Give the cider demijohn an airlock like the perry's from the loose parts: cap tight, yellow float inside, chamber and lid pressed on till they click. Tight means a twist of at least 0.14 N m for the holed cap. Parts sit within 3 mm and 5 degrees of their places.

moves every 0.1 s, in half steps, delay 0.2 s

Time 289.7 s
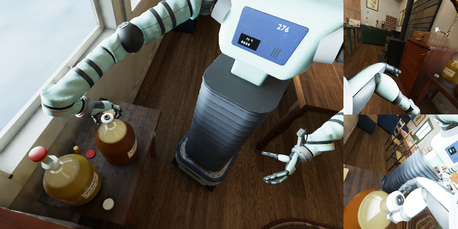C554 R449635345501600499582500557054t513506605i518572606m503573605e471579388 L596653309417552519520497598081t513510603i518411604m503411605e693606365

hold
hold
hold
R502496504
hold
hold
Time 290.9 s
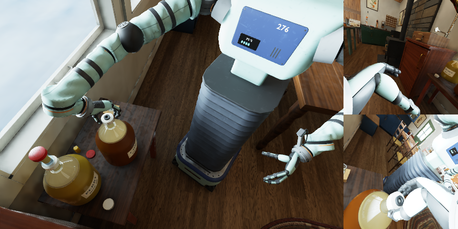C554 R449635345500600500582500557040t513512605i518565606m503564606e471579388 L596653309417552519520497598081t513510603i518411604m503411605e693606365

Rt500507499i499495499m500497499
Rt501516497i499490497m500494498
Rt501521496i499489497
R500498502500516500500
R502496502500544500500t501520496i499487497m501493498
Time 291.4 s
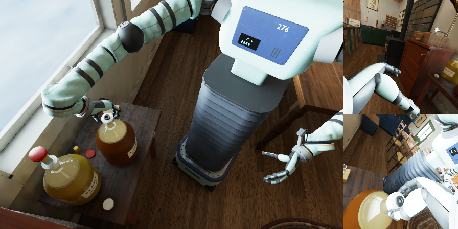C554 R449635346500600500582500557037t513512605i518562605m503562605e471579388 L596653310417552519520497598081t513510603i518411604m503411605e693606365

R504496502500570500500e479502546
R502498502500588500500
R502498500498598500500t502521496
R502496500498600500500t502523495i500485497m500492498
R502496502498600500500
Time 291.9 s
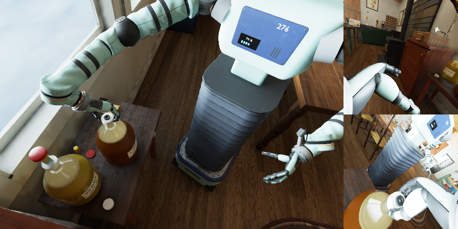C554 R449635345500600500600500492037t513512604i518562605m504562605e465581403 L596653310417552519520497598081t513510603i518411604m503411605e693606365

R500498502498600500500
R500498500498600500500
R500498500498602500500
R500498502498602500500
R500498502498600500500
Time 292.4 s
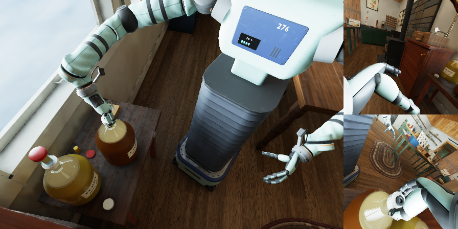C554 R449635345500600501550501413037t512513604i519562606m503562605e463583430 L596653310417552519520497598081t513510603i518411604m503411605e693606365

R500498502498600500500
R502498502500598500500
R502498502500598500500
R502498502498602502500
R502498502500602502500t504522495i498485496
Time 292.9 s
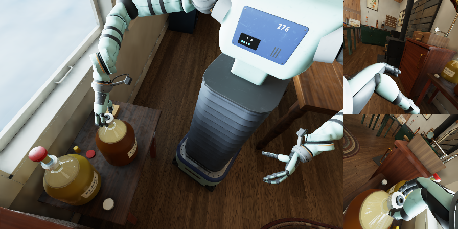C554 R448635345501600501458501409036t512513604i519562606m503562605e463579439 L596653309417552519520497598081t513510603i518411604m503411605e693606365

R500496502500600502500
R500496502500600502500
R502498502502602502500e511534423
R502496502502594502500
R502496502502582502500
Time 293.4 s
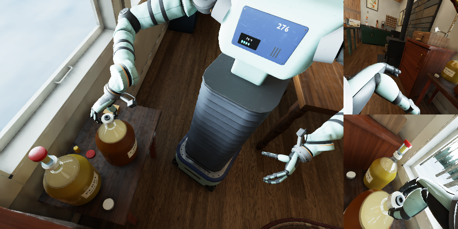C554 R448635345501600499401501483036t514513604i518562606m503562605e465589424 L596653310417553519520497598081t513510603i518411604m503411605e693606365

R502496502502556500500
R502496500502524500500
hold
R502496502
hold
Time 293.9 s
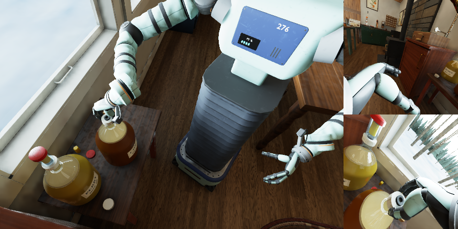C554 R448635345500600500403500526036t514513604i518562606m503562605e467592414 L596653310417552519520497598081t513510603i518411604m503411605e693606365

Rt500512498i499492498m500496499
Rt499500500i500499500m500499500
Rt500499500i500501500m500501500
Rt500498500i500501500m500502500
Rt500498500i500502500m500502500
Rt500498500i500502500m500503500
Rt500494500i500509500m500508500
Rt500496500i500507500m501507500
Rt499497500
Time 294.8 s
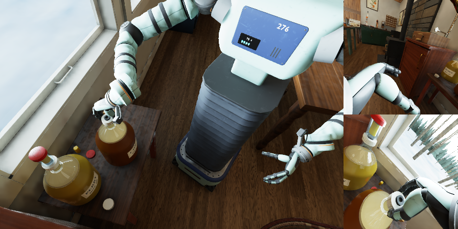C554 R448635345500600500403500525044t514510605i518566606m503566606e467592414 L596653309417552519520497598081t513510603i518411604m503411605e693606365

hold
R502496502500484500500
R502496502500456500500
R502496502500428500500
R500496502500410500500
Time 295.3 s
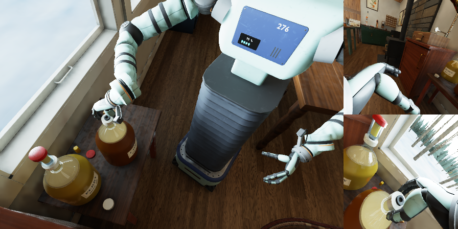C554 R448635345500600500401500516054t513506605i518572606m504572606e467592418 L596653309417552519520497598081t513510603i518411604m503411605e693606365

R502498500498400500500
R502498500498396500500
R502496500498396498500
R502496500498396498500
R502496502498396498500
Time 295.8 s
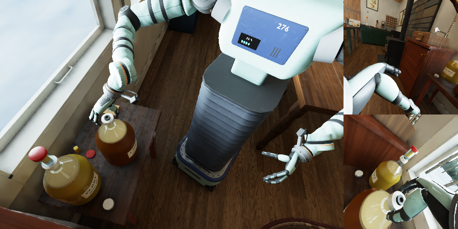C554 R448636345500600502426501433054t513506605i518572606m504572606e463583436 L596653310417552519520497598081t513510603i518411604m503411605e693606365

R502496502498398498500
R500494500498398498500
R498494500498398498500
R500494500498398498500
R504494500498398498500
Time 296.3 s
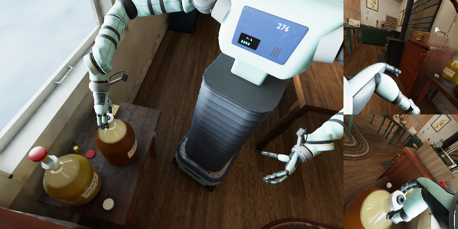C554 R448636345499600502515502401054t513506605i518572606m504572606e462579435 L596653310417552519520497598081t513510603i518411604m503411605e693606365

R504494498498396498500
R504496500500396498500
R504496500502396500500
R502494500502396500500
R502494500502404500500
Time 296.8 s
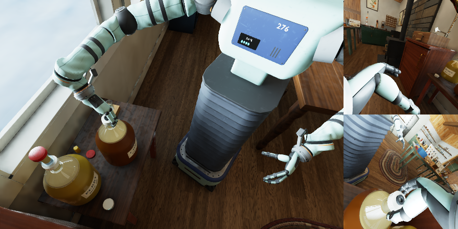C554 R448636346500600499591500458054t513506605i518572606m504572606e464582411 L596653310417553519520497598081t513510603i518411604m503411605e693606365

R502494500502416502500
R502496502502442502500
R502496502502474500500
R502496502502492500500
R502496502
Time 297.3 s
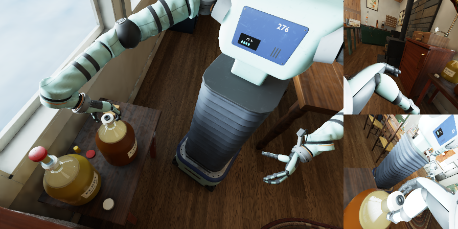C554 R448635345501600499596500529054t513506605i518572606m504572606e469579392 L596653309417552519520497598081t513510603i518411604m503411605e693606365

hold
Rt500506500i500495500m500494500
Rt500512500i500490500m500489500
Rt500512500i500489500m500488500
Rt500510500m500494500
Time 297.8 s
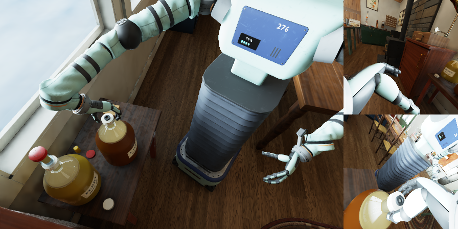C554 R448635345500600500595500531049t513508605i518570606m504569606e469579392 L596653310417552519520497598081t513510603i518411604m503411605e693606365

Rt500500499i499499500m500499500
Rt501508499i499494499m500496499
Rt501517497i499489498m500493498
Rt502523495i500485496m500491497
R502498502500516500500m500492497
R502498502500542500500t502524494i499485496m500491497
R502498502500566502500
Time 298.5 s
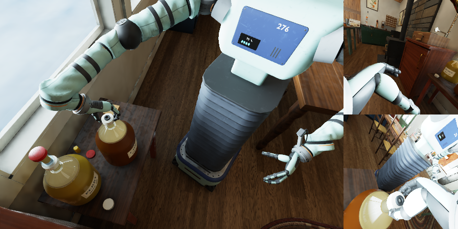C554 R449635345500600500596500529037t512513604i518563605m503563605e468579393 L596653309417552519520497598081t513510603i518411604m503411605e693606365

R502498502498582500500t502523495
R502498502498590500500
R502498502498592500500e483508599
R502498502498592500500
R502498502498594500500
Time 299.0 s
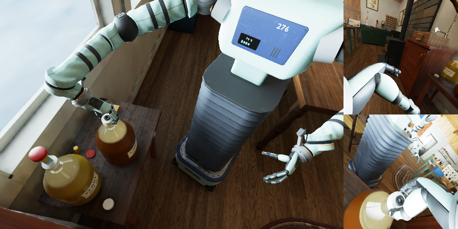C554 R449635345499600501592501460037t512513604i517563605m503562605e463582415 L596653310417552519520497598081t513510603i518411604m503411605e693606365

R500498502498594500500
R502498502498592500500
R502498502498592500500
R502498502498594500500
R502498502498592500500
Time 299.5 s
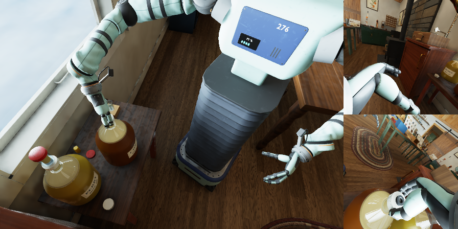C554 R449636345499600501527501404037t512513604i517563605m503563605e462579436 L596653310417552519520497598081t513510603i518411604m503411605e693606365

R504498502498592502500
R502496502498586502500
R502496500498576502500
R502496500498554502500
R502496502498524502500
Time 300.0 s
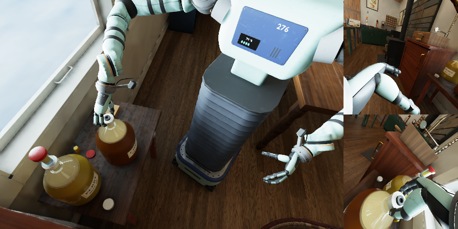C554 R449636345500600501445500416037t512514604i517563605m503563605e462579437 L596653309417552519520497598081t513510603i518411604m503411605e693606365

R502496502
hold
hold
R502496502500514500500t505523495m501490498
R502496502500528500500
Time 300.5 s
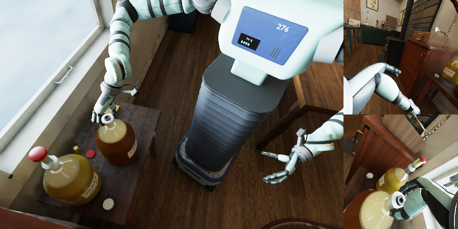C554 R449636345499600500432499427037t511514604i518563605m503563605e463581436 L596653310417552519520497598081t513510603i518411604m503411605e693606365

R502496500500532500500
R502496500500530500500
R502496502500530500500
R502496502500532502500
R502496502500532502500
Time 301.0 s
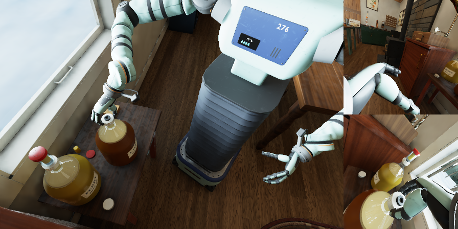C554 R449636345500600500415500448037t510514604i518563605m504564606e463584432 L596653309417552519520497598081t513510603i518411604m503411605e693606365

R502496502500530500500t508523495i499485497m500489497
R502496502500518500500
hold
hold
hold
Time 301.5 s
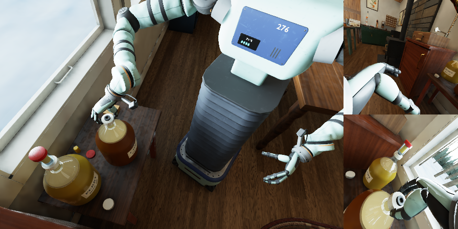C554 R448636345499600500406499465037t510514604i518563605m504564606e464586428 L596653309417552519520497598081t513510603i518411604m503411605e693606365

Rt509523495
hold
R502496502500502500500
hold
Rt507518497i499489498m499491498
Rt503506499i499496499m500497499
Rt500499500i500501500m500501500
Rt500499500i500501500m500501500
Rt500498500i500502500m500502500
Rt500498500i500502500m500502500
Rt501495500i500505500m500505500
Rt502494500i499508500m500507499
Ri499506500m500505499
hold
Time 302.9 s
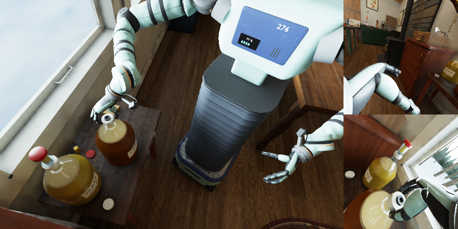C554 R449636345499600500406499466047t510509604i519568605m504569606e464586427 L596653310417552519520497598081t513510603i518411604m503411605e693606365

R502494502t501499500
R502474502
R500452502
R492442501504492502500
R484442500505482507500
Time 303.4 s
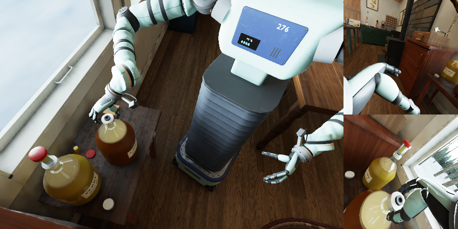C554 R449632345499600500406499466055t512506604i518573605m504573605e463584428 L596653310417552519520497598081t513510603i518411604m503411605e693606365

R476460501507476511500
R470482501508472515500
R470494501508468515500
R468496502511468513500
R468500502509470513500
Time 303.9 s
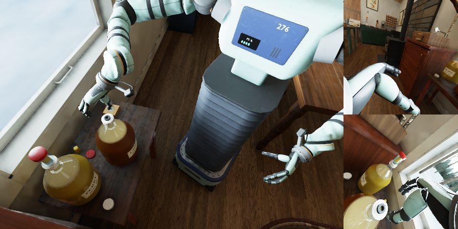C554 R442622345489599505415493447055t512506604i518573605m504573605e461578430 L596653310417552519520497598081t513510603i518411604m503411605e693606365

R466502502508470515500
R464506502508468515500
R464512502506468515500
R461516504506470515500
R459518503508470515500
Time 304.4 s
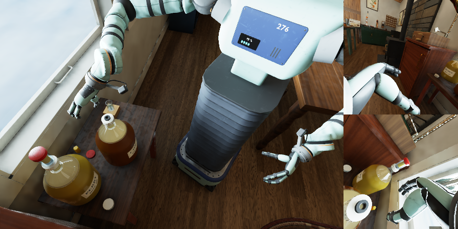C554 R431624345474596508437489423055t512506604i518573605m504573605e461577434 L596653310417552519520497598081t513510603i518411604m503411605e693606365

R457520503508468515500
R458522501506468515500
R458526501506470515500
R456528501509470513500
R454530501509468513500
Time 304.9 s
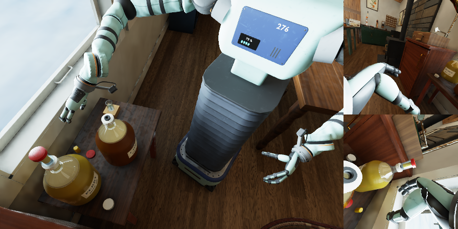C554 R419631345458591505464489407055t512506604i518573605m504573605e461577434 L596653310417552519520497598081t513510603i518411604m503411605e693606365

R454532499509468513500
R454534499509468513500
R454534499509468513500
R456530499509472513500
R458524499507474513500
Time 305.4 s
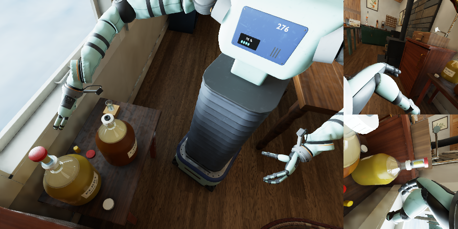C554 R405641344447585498495495400055t512506604i518573605m504573605e461576426 L596653310417553519520497598081t513510603i518411604m503411605e693606365

R464516498505480511500
R478512499503486508500
R492508501501490506500
R500502502
hold
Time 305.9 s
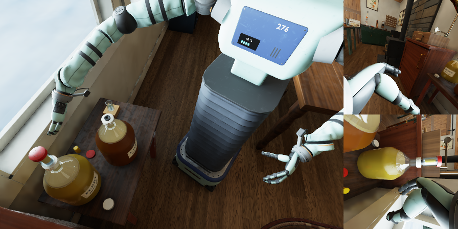C554 R395647343441580491514500401055t512506604i518573605m504573605e463583418 L596653310417553519520497598081t513510603i518411604m503411605e693606365

R502496500
hold
R502504500 L502504500
R502516500502500498500e500526502 L502514502e500514498
R502528500e497546508 L502526502e500526498
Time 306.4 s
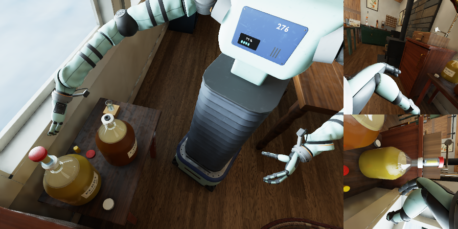C554 R395648343440580491515500401055t512506604i518573605m504573605e463584418 L596653310417553519520497598081t513510603i518411604m503411605e693606365

R500538502e497556512 L502538500e500536498
R500542500e497558510 L500544500500500500500e499536494
R502554502e500564504 L502552502e497538490
R502546500e497556506 L502546502500500500500e499534492
R502538502e493546507 L502538500e498532496
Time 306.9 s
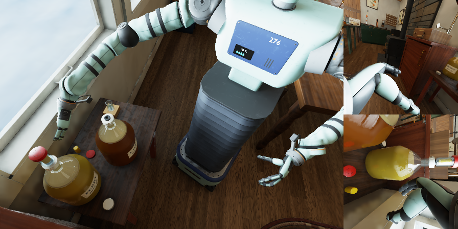C554 R395661343441580492515501401055t512506604i518573605m504573605e463600420 L596666310417553519520496598081t513510603i518411604m503411605e693615363

R502534502e493542507 L502534500e498532498
R500534502e493542507 L502534502e498530496
R502534502e491542507 L502534502e499530494
R502534500e491542507 L502536500e499530494
R502534500500500500500e491542507 L502538500502500500500e499532494
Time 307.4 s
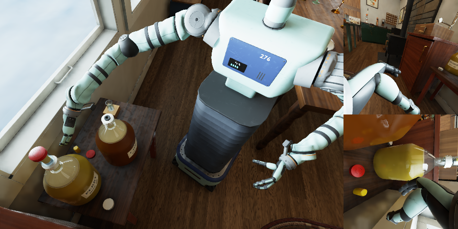C554 R395673344441580492515501401055t512506604i518573605m504573605e461612422 L596677310417553519520496598081t513510603i518411604m503411605e693624362

R502534500e491542507 L502536500e499532494
R502534500e491542507 L502534500e499530494
R502534502e491542507 L502536502e499530494
R502532500e491540509 L500534502e497530494
R500530500e489538509 L500534500e497530492
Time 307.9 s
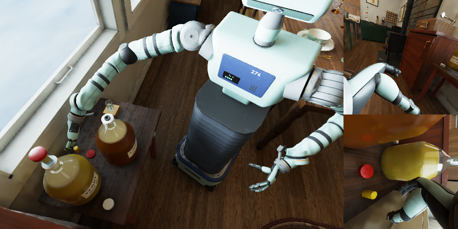C554 R395683344441580492515501401055t512506604i518573605m504573605e458624424 L596688310417553519520495598081t513510603i518411604m503411605e692632360

R502528500e489538509 L502532500498500500500e499528494
R502518500e488534513 L502524500498500502500e498524496
R502508500498500502500e491522511 L500512500e500518496
R502496500
hold
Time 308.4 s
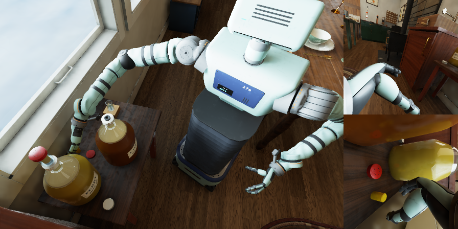C554 R395691343440580492515501401055t512506604i518573605m504573605e455633428 L596696309417553519520496598081t513510603i518411604m503411605e692639359

hold
hold
hold
R502520502t500504500i500497500m499497500
R506538505t500506500i500495500m499495500
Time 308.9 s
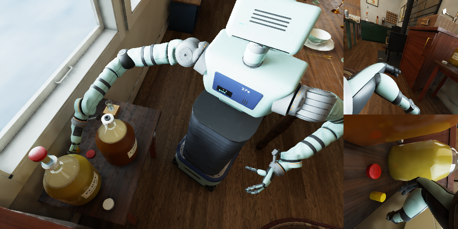C554 R395690343440580491515500401055t512506604i518573605m504573605e455632428 L596695310417552519520496598081t513510603i518411604m503411605e692639359

R506540503
R504536502t500505500i500495500m500495500
R502532502i500498500m500499500
R502526500t501510499i500494499m500497499
R502514500500500500500t500501500i500499500m500499500
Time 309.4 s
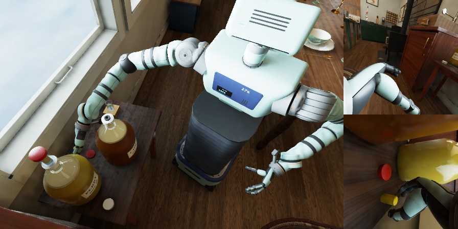C554 R396700344440580491515500401042t512512604i518567605m503567605e457638426 L596695310417552519520496598081t513510603i518411604m503411605e692639359

Rt501507499i500494499m500496499
Rt500497500i500501500m500499500
Ri500501500
Rm500501501
hold
hold
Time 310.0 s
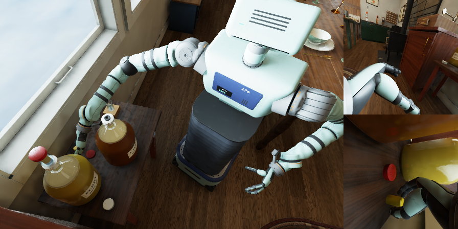C554 R396703344440580491515500401037t513515604i518564605m503565605e457639425 L596696310417552519520496598081t513510603i518411604m503411605e692639359

Rt500505500i500495500m500495500
Rt500511500i500489500m500489500
R500498502t500512500i500488500m500488500
Rt500508500i500493500m500495500
R502496500t500503499m500498499
Rt501506499i500496499m500499499
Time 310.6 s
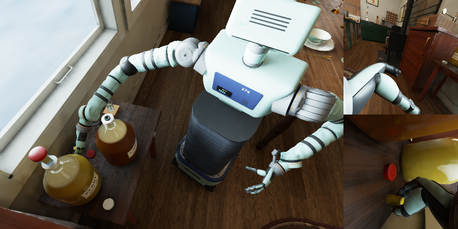C554 R396703344440580491515500401019t513524604i518555605m503554606e457639425 L596696310417552519520496598081t513510603i518411604m503411605e692639359

R502484500
R502464502i499495498m500497499
R507446513500498500500t501506498i499494498
R510434531500494500500t501507498
R516432552500492500500
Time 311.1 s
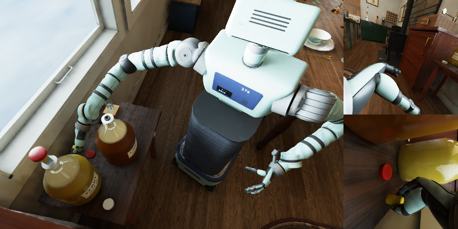C554 R396696345440580491515500401017t513525604i517554605m503553604e456635428 L596696310417552519520496598081t513510603i518411604m503411605e692639359

R522440569500490500500i500494499
R529448578500488498500
R535454581500490498500
R541458579500492500500
R545460578500494500500
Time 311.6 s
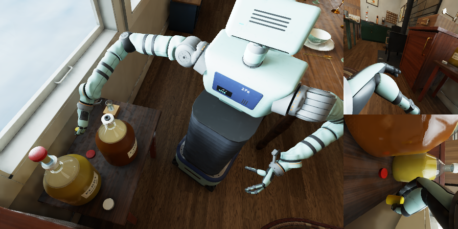C554 R402681364441580486524500403016t513525604i518554605m503553604e458615447 L596696310417552519520496598081t513510603i518411604m503411605e692639359

R548464576500494498500
R550470574500492498500
R549476580500492500500
R546486586500490500500
R545498584500490500500
